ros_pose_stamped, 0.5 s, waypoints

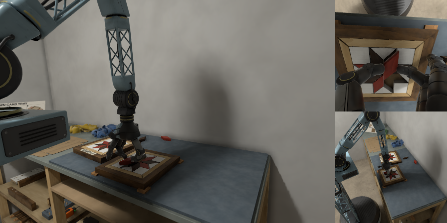R 501 -72 68, 1 4 -100, 21 98 4, 28, tips 0 -28 158, 30 100 174, 0 23 161, -30 106 171. Base. Camera -181 -535 420, 92 36 -17, 36 -93 -4
pose: {position: {x: 0.5009, y: -0.0721, z: 0.0680}, orientation: {x: 0.105, y: 0.994, z: 0.022, w: 0.003}}
gripper: {position: 0.0279}
thumb: {thumb_x: 0.0000, thumb_y: -0.0278, thumb_z: 0.1583}
index: {index_x: 0.0303, index_y: 0.1004, index_z: 0.1740}
middle: {middle_x: 0.0000, middle_y: 0.0234, middle_z: 0.1605}
ring: {ring_x: -0.0303, ring_y: 0.1063, ring_z: 0.1713}
base: {forward: 0.0000, left: 0.0000, turn_left: 0.000}

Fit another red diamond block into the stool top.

pose: {position: {x: 0.4984, y: -0.0733, z: 0.0676}, orientation: {x: 0.107, y: 0.994, z: 0.020, w: 0.003}}
gripper: {position: 0.0131}
thumb: {thumb_x: 0.0000, thumb_y: -0.0240, thumb_z: 0.1568}
index: {index_x: 0.0303, index_y: 0.1003, index_z: 0.1741}
middle: {middle_x: 0.0000, middle_y: 0.0185, middle_z: 0.1588}
ring: {ring_x: -0.0303, ring_y: 0.1118, ring_z: 0.1671}
